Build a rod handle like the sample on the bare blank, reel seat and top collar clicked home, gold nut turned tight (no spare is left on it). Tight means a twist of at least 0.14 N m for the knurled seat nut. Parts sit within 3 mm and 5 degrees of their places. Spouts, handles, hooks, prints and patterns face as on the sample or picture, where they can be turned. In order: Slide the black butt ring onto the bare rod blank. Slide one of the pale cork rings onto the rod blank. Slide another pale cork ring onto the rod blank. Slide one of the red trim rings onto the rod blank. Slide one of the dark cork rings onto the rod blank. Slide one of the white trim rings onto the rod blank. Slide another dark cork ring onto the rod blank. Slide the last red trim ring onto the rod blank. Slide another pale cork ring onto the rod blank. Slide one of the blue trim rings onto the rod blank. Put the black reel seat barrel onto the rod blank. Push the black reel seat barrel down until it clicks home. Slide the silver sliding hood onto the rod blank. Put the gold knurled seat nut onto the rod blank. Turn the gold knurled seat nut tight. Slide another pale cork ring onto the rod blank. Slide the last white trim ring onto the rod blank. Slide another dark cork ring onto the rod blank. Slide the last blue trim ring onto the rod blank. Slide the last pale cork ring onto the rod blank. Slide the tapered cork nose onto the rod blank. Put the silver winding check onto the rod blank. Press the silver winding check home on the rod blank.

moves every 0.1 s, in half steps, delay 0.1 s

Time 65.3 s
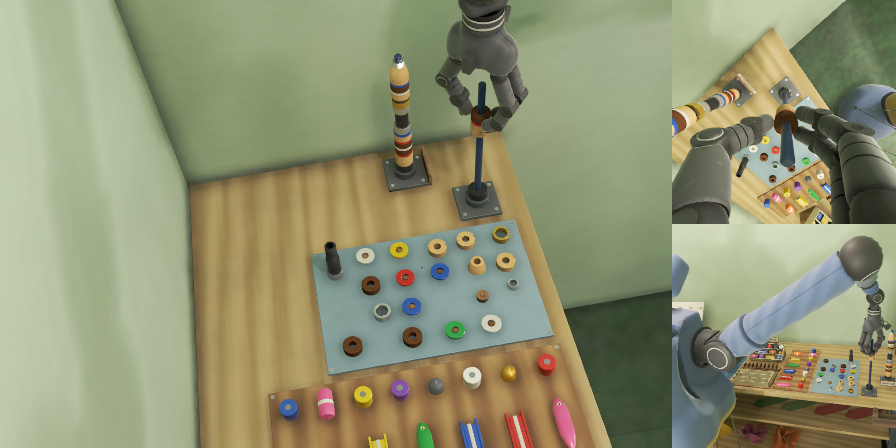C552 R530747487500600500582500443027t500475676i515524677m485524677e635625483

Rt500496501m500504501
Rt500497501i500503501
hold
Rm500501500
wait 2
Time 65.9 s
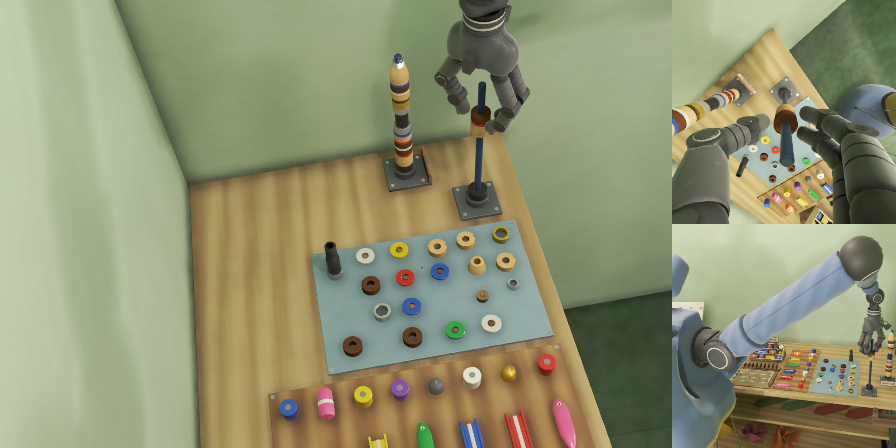C552 R530747487500600500582500443037t500470677i515530678m485529678e635624483

R500478497
R497462490
R482468464
R471488437
R471514421
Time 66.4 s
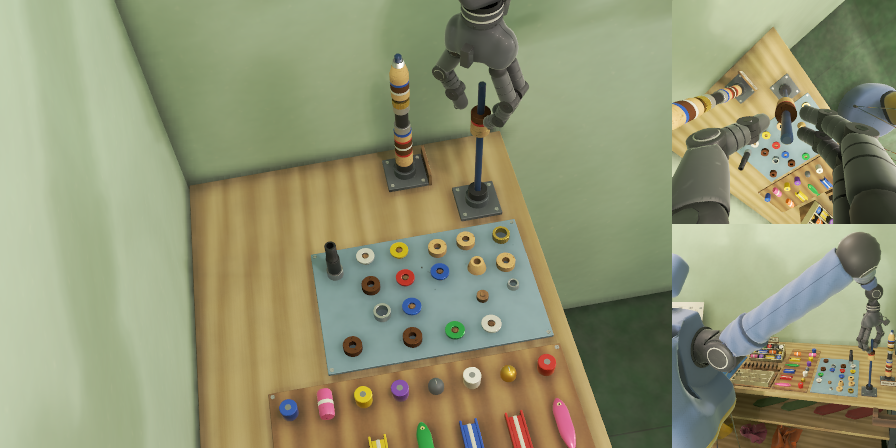C552 R527741482500600500582500443037t500470677i515530678m485529678e632621481

R482536415e461514505
R496552414e467522510
R507558415
R510560419
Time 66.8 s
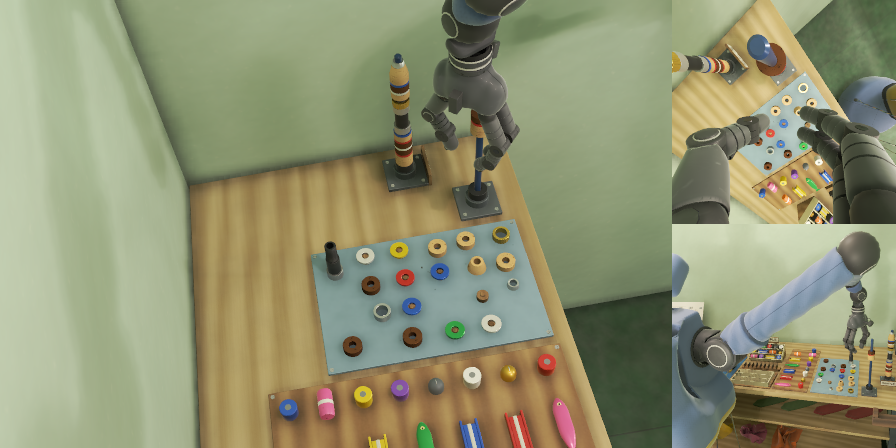C552 R524749467500600501582500443037t500470677i515530678m485529678e626623481

R510560419497500500500
R510560419
R510560419
R510560419
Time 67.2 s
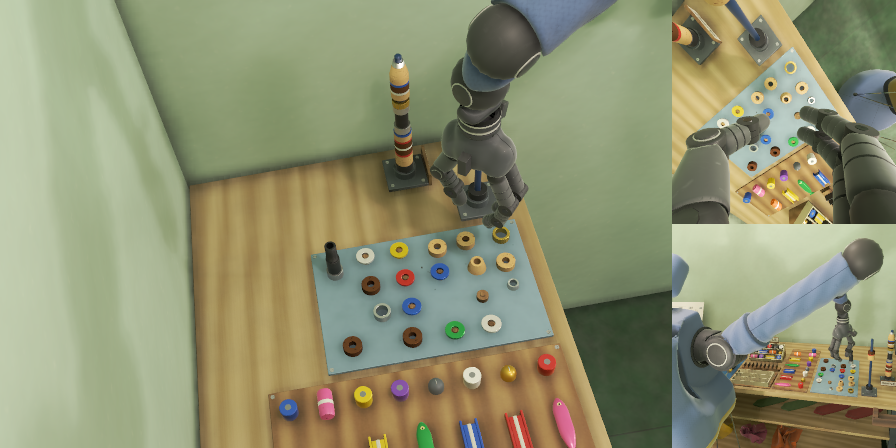C552 R526764447501600501582499443037t500470677i515530678m485529678e615629483

R510560419
R510560419
R508560423
R508562435
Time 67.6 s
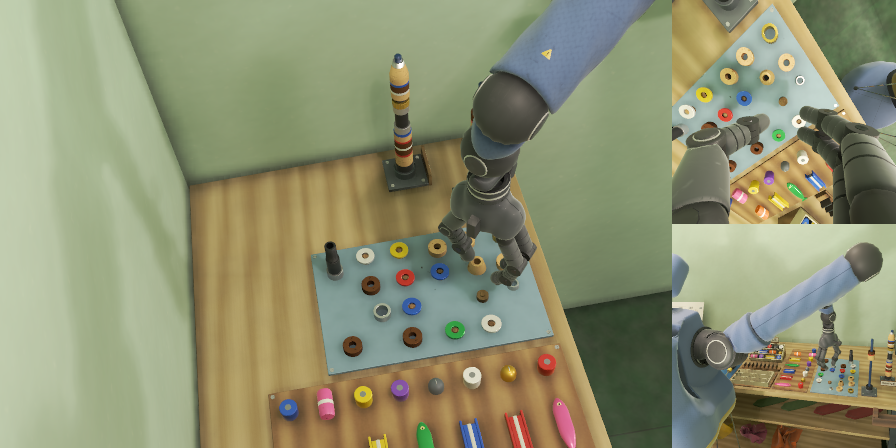C552 R527776432501600501582499443037t500470677i515530678m485529678e605632481

R507560451
R506548472
R503530488
R502514496
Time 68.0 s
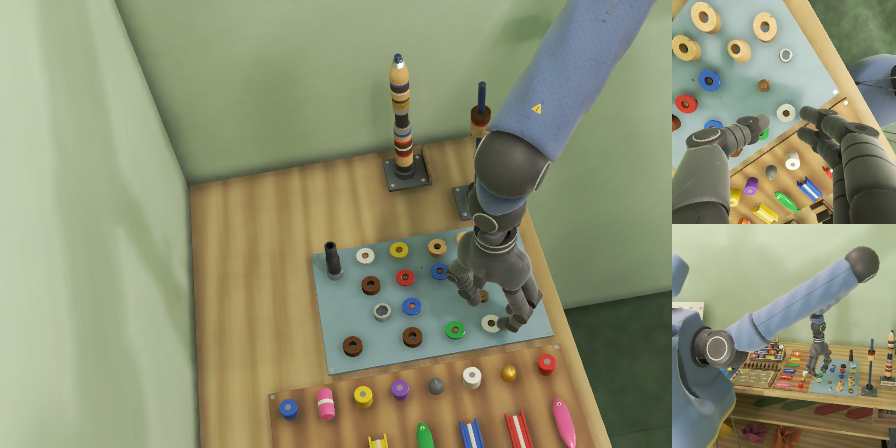C552 R528789422501600500582499443037t500470677i515530678m485529678e592636478

hold
hold
hold
hold
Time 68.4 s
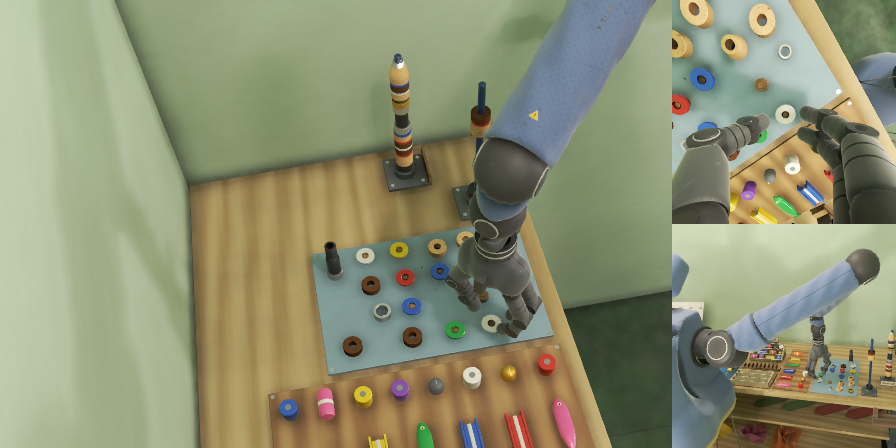C552 R528792421501600500582499443037t500470677i515530678m485529678e591638479

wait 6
R504508499
R504520499
R503528500
R502528499
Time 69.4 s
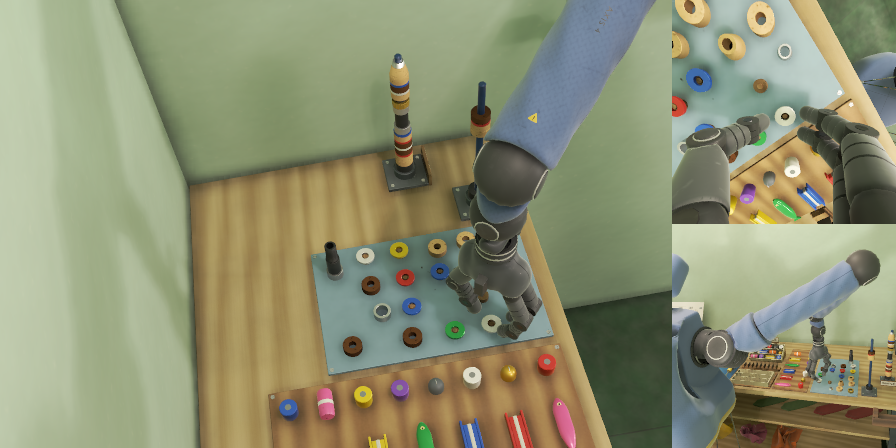C552 R528795421501600500582499443037t500470677i515530678m485529678e589640479

R502522499
R503516498
R503506498
Rt500499500
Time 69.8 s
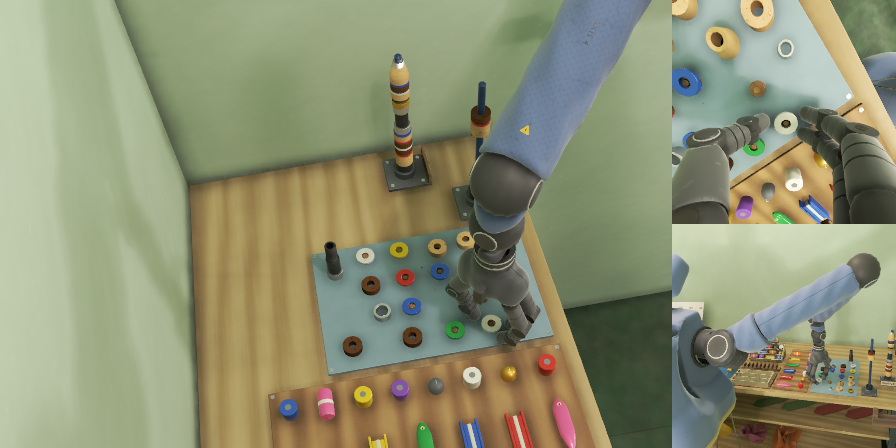C552 R528799421501600500582499443037t500470676i515530678m485529678e587642479

Rt500508500i500491500m500492500
R502502499499500498500t500502500i500498500m500498500
Rt500507498i500494498m500495498
Rt500512496i500491497m500491497
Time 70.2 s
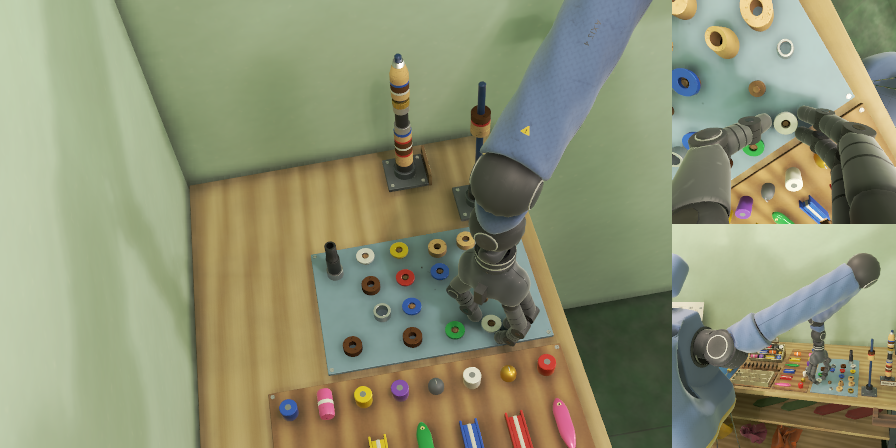C552 R528799421501600500582499443030t500473676i515525678m485526678e587642479

Rt500513496i500490497m500490497
hold
Rm500494499
hold
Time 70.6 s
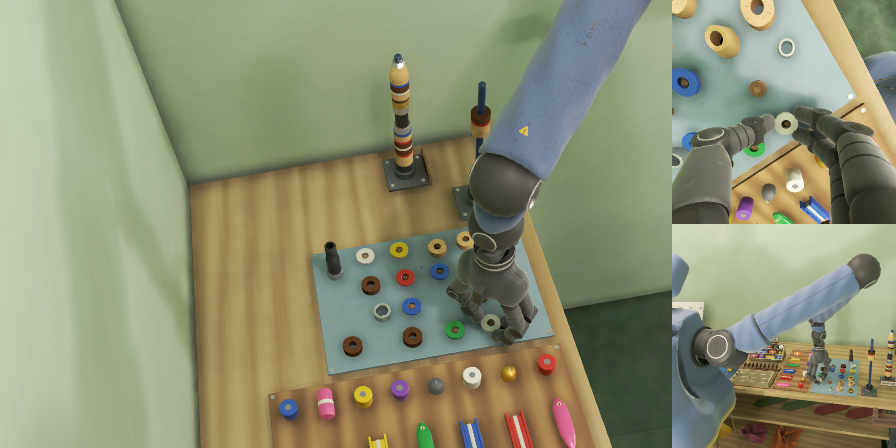C552 R528800421501600499582499443022t500477675i515522677m485522676e587642479

hold
R504480499i500493498m500493498
R504458502
R504436515
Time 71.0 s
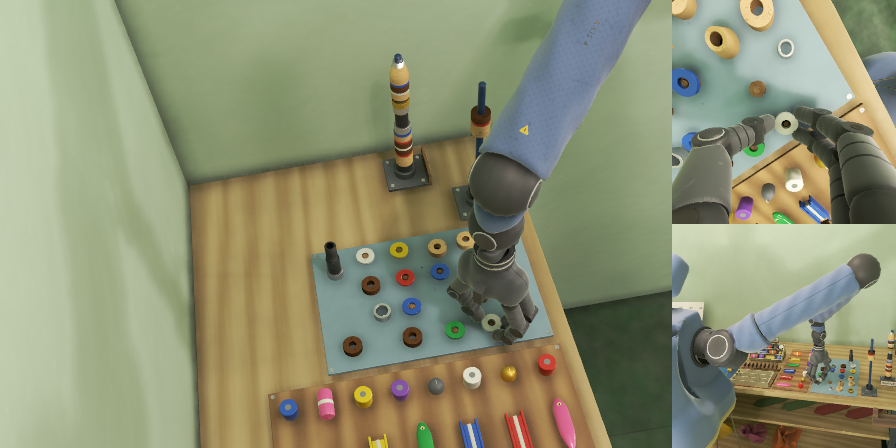C552 R528799422501600499582499443022t500478675i515522677m485522677e588642479

R503422533
R503416549
R503416559
R503418562e571474510
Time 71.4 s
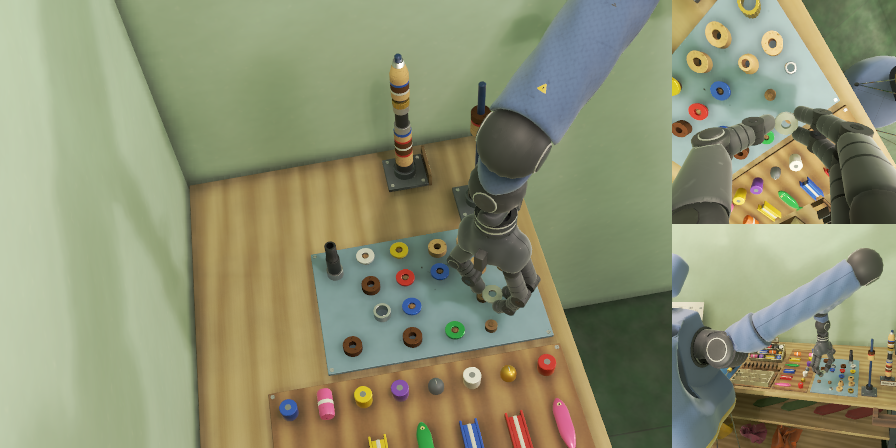C552 R529783428501600499582499443022t500477675i515522677m485522677e602636482

R503418562e565472505
R503416562503500500500e561472500
R504416563
R504416563
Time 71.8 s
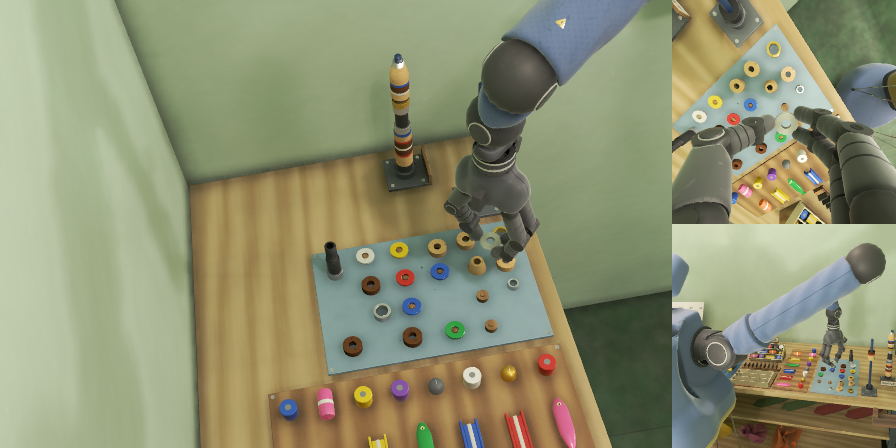C552 R529766442500600499582499443022t500477675i515522677m485522677e618630484

R501416563
R501416563
R503416562
R504416560
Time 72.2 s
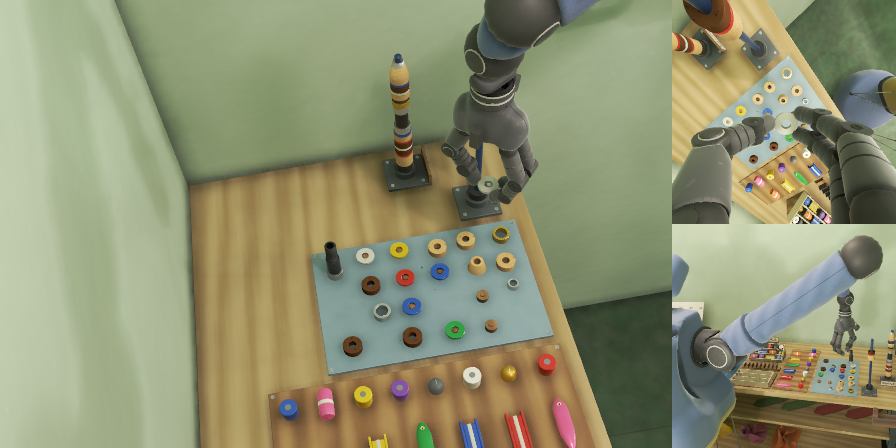C552 R529749456500600499582499443022t500477675i515522677m485522677e630624482

R504416563
R503420566
R503426569
R504448573
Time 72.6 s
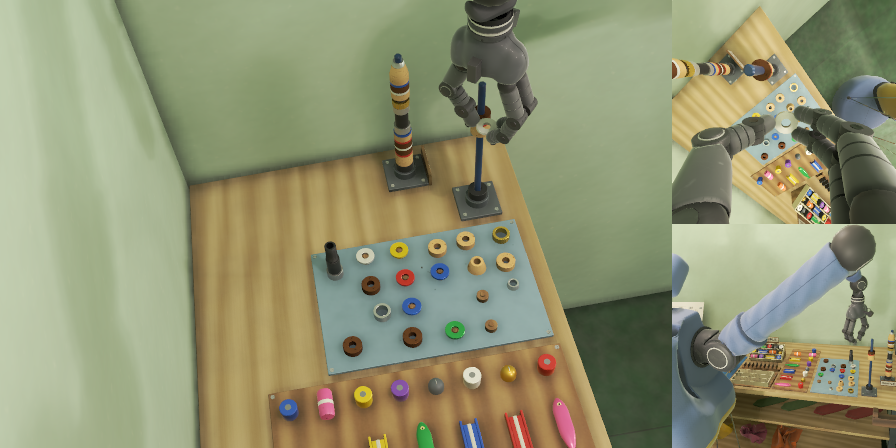C552 R530731470500600499582499443021t500478675i515522677m485521677e637617478

R504470573
R505490558
R503498536503500500500
R502500516
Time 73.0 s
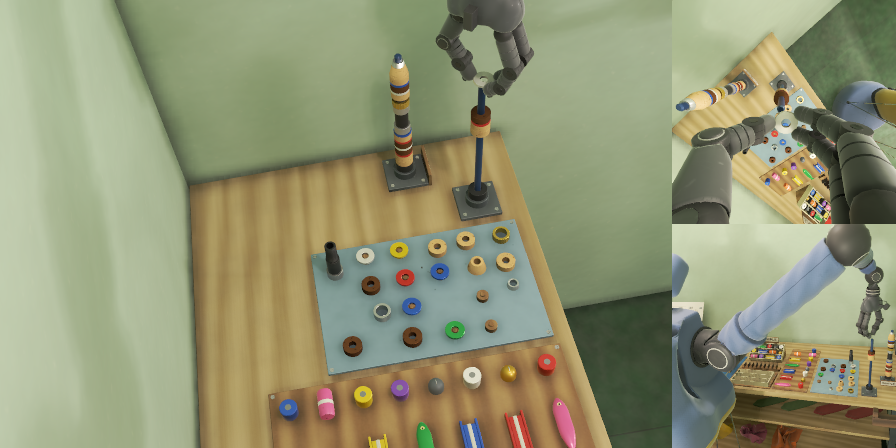C552 R530724486500600499582499443021t500478675i515522677m485521677e638614476

hold
hold
hold
R502510496
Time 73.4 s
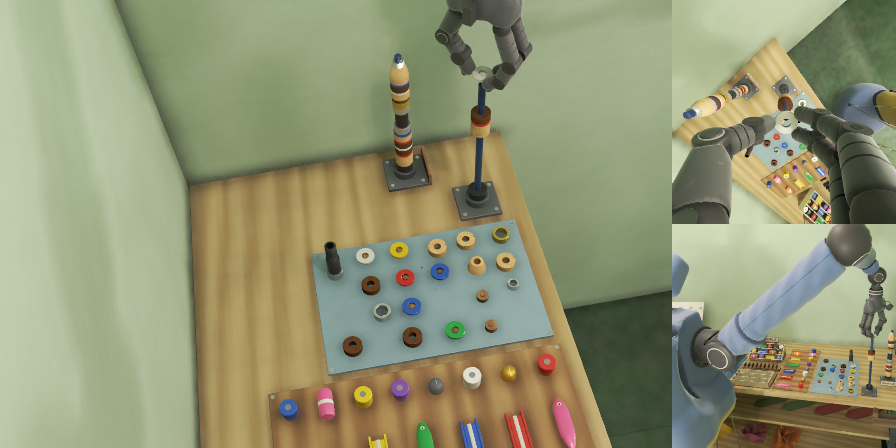C552 R530724487500600500582500443022t500478675i515522677m485521677e638614476

R502522496
R502524496
R500520497
R503522498
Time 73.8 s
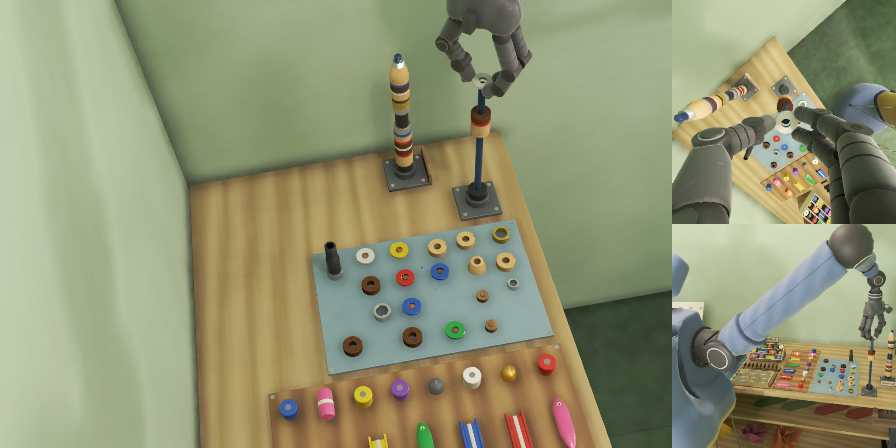C552 R530728487500600500582500443022t500478675i515522677m485521677e638616477

R503530498
R503546498
R502558499
R502550499
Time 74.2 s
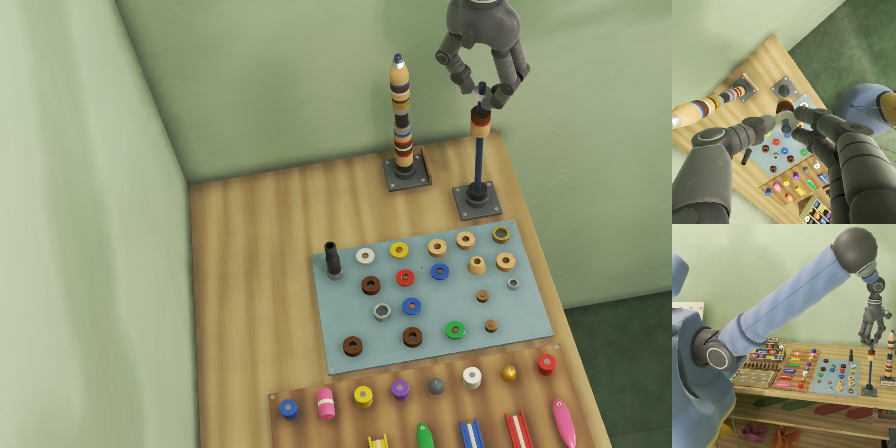C552 R530736487500600500582500443022t500478675i515522677m485521677e637620480

R503532498t500507498i500494498m500495498
R503514495t500502500i500498500m500498500
Rt500499500i500501500m500501500
Rt500498500i500502500m500503500
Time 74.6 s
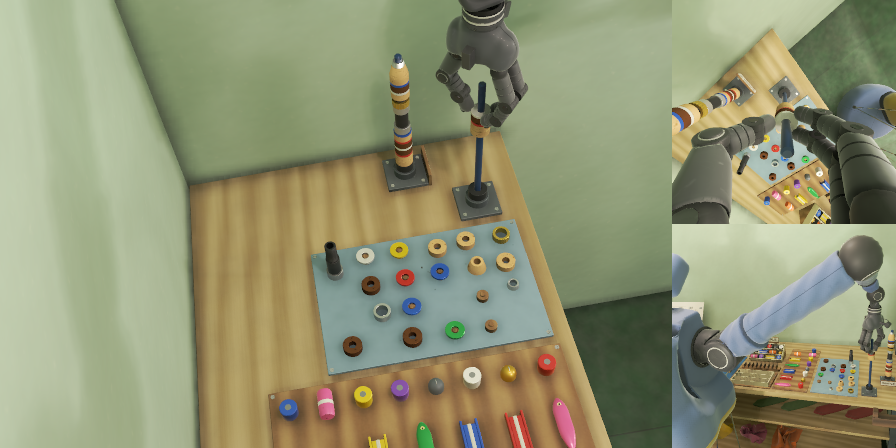C552 R530744487500600500582500443022t500477675i515522677m485521677e636624483

R502500499t500497500i500504500m500504500
Rt500497500
hold
Rt500497500i500503500m500503500
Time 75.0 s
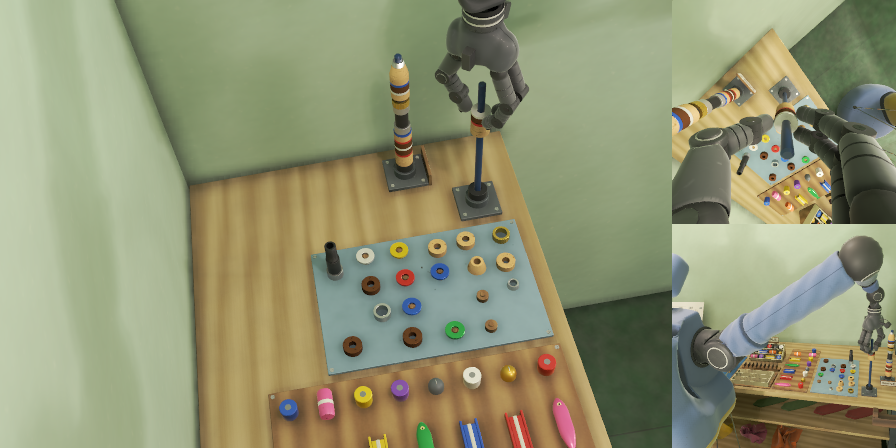C552 R530745487500600500582500443030t500473675i515526677m485525677e635624483

Rt500497501i500503501m500504501
Rt500497501
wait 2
R502476496m500501500
R497460490
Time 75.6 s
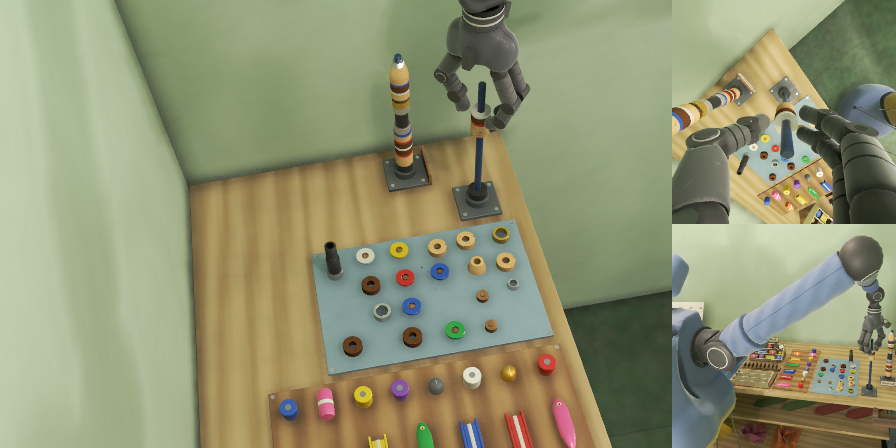C552 R530744487500600500582500443036t500470676i515529678m485529678e636624483

R476468463
R457490439500502500500e449494490
R454508442500516500500e446504496
R464518457500528500500
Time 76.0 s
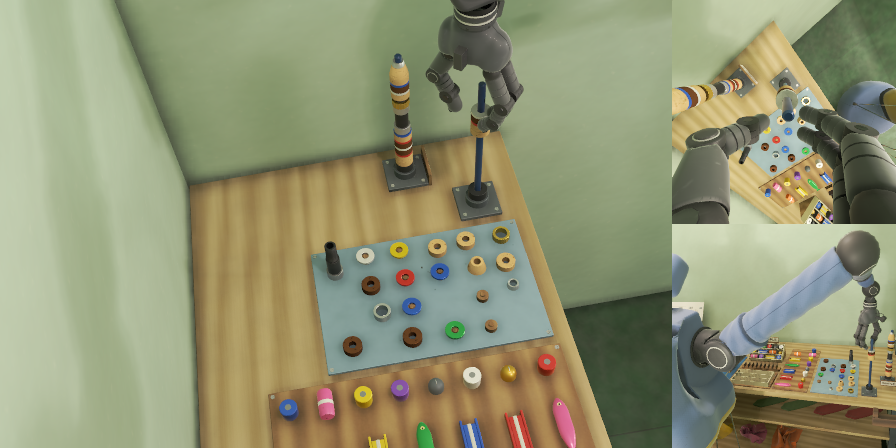C552 R523740479500600500581500442037t500470676i515529678m485529678e628621480

R471524469498534501500
R472526471498536501500
R471528472498538501500
R469530471500538503500
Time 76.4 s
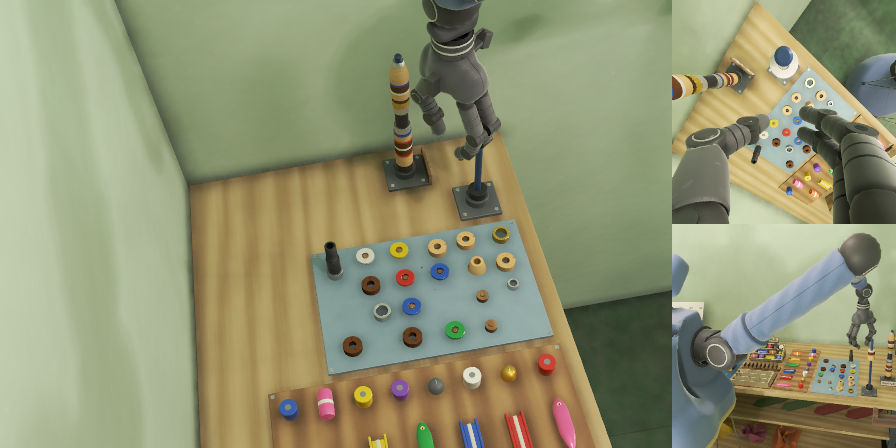C552 R516746472501600500563499423037t500470676i515529678m485529678e620625482

R471532472500538503500
R472532474500536500500
R473532475500536500500
R472530474498536501500
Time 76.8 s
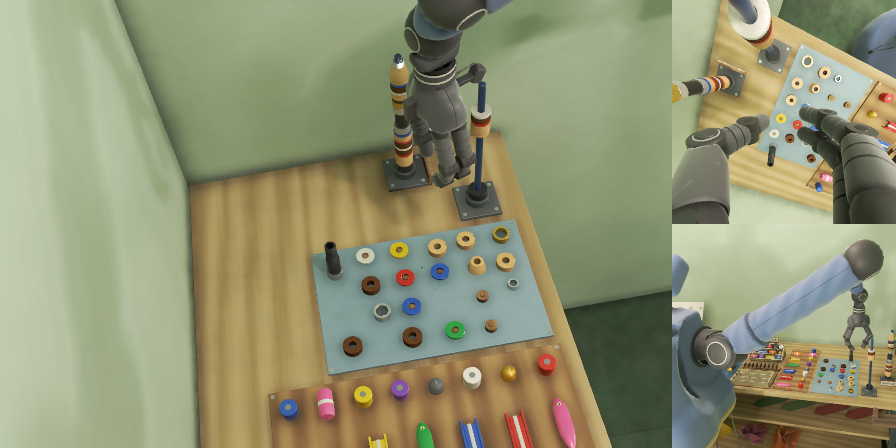C552 R510752467500600500543500410037t500470676i515529678m485529678e613629482

R472530474498536501500
R473530475500536503500
R473530475501536502500
R473530475500536500500
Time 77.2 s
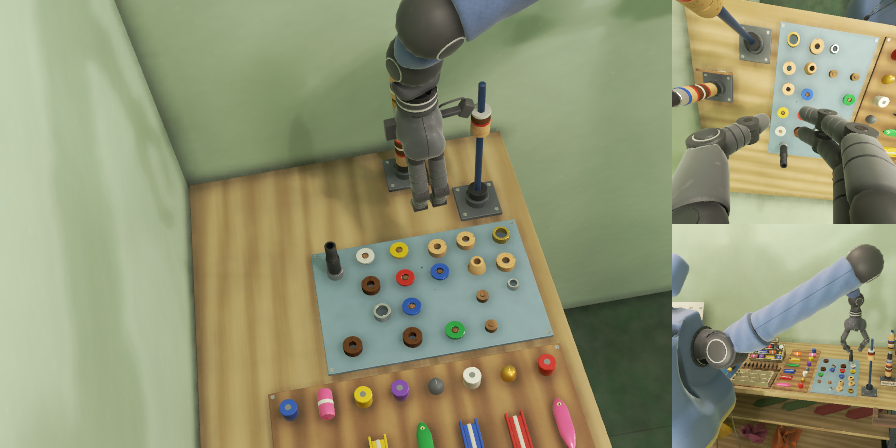C552 R503761461500600499513499401037t500470676i515529678m485529678e603634482

R470530475498536501500
R472530474500536503500
R473530475500536503500
R472530474498536501500
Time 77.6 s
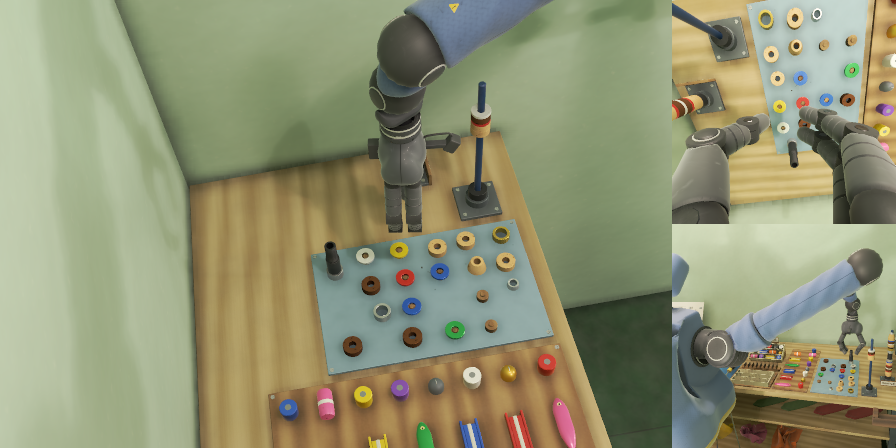C552 R497767457500600499489499401037t500470676i515529678m485529678e596637481

R472530474498538501500
R472530474501538502500
R471530477501536502500
R472532474498536501500
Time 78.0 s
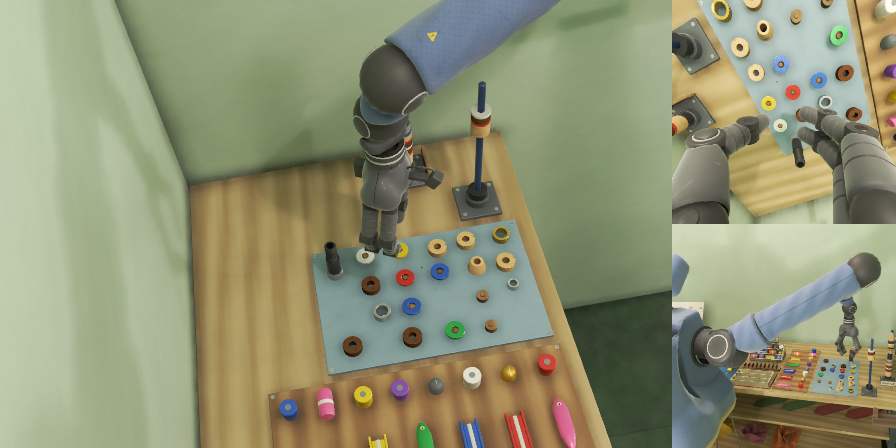C552 R489776451500600500458499409037t500470676i515529678m485529678e585642478

R472534474498536501500
R473536475500536503500
R477536480500532503500
R486536486500526500500
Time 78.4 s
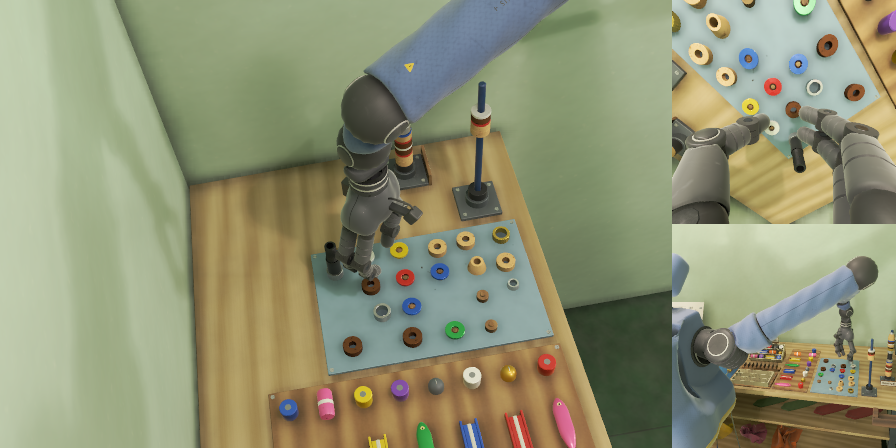C552 R483784446499600499435499424037t500470676i515529678m485529678e577647476

R491534489500514500500
R497530492
R499514496
hold
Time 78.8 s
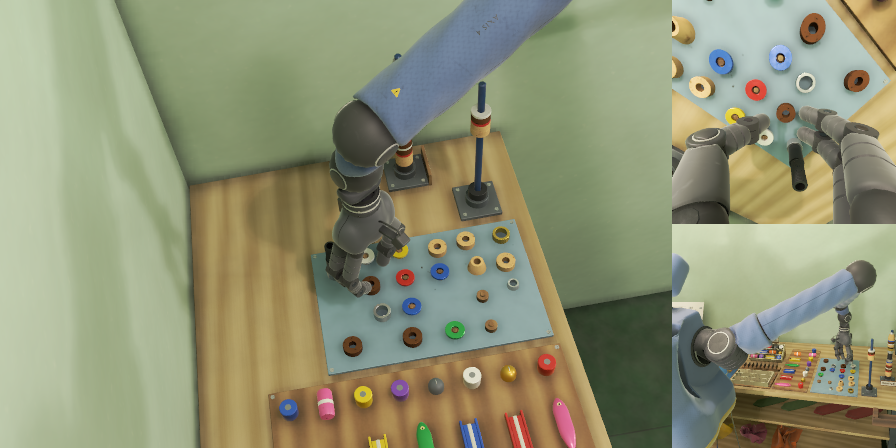C552 R481792444500600499429499430037t500470676i515529678m485529678e573651475

hold
R502496499
hold
hold
hold
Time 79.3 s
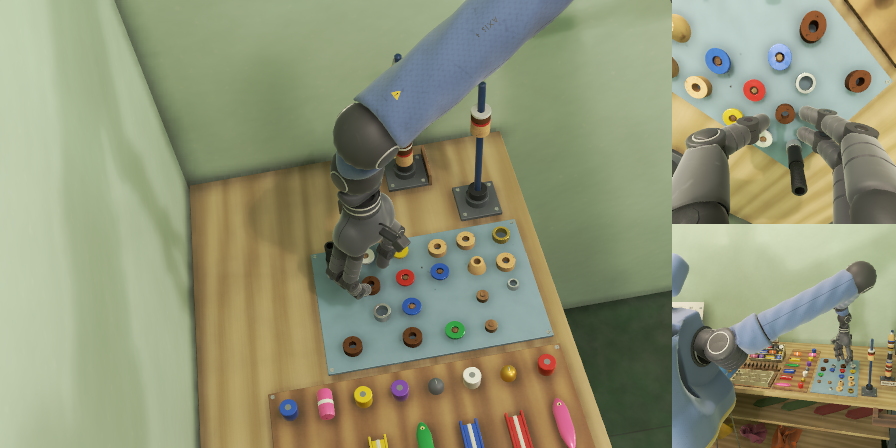C552 R481792444499600499429499430037t500470676i515529678m485529678e573651475

R502508499
R502520499
R502526499
R502526499
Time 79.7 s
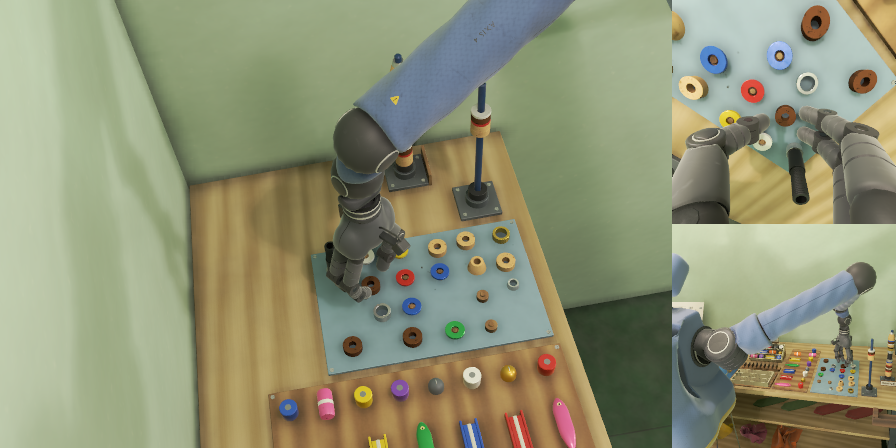C552 R481795444499600499429499430037t500470676i515529678m485529678e572652475

R502522499
R502516499
hold
R503504498t500503500i500496500m500496500
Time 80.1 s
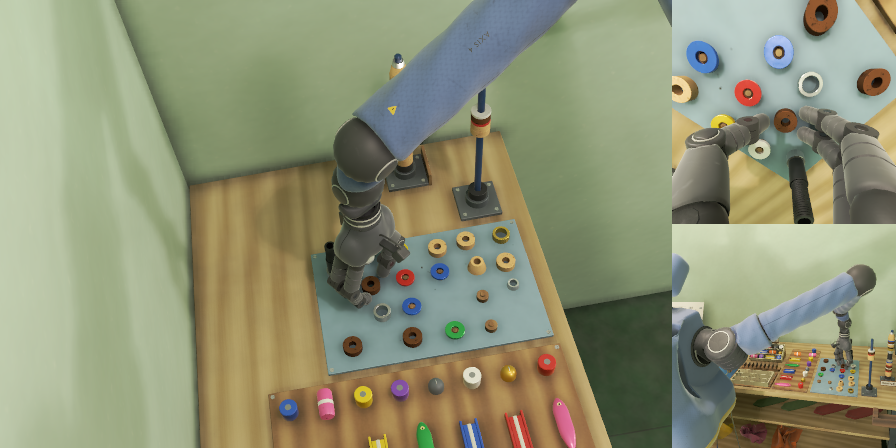C552 R481799444499600499429499430037t500470676i515529678m485529678e570654475

Rt500510500i500490500m500489500
Rt500505499i500496499m500497499
Rt500511497i500492498m500493498
Rt500515495i500489497m500490497
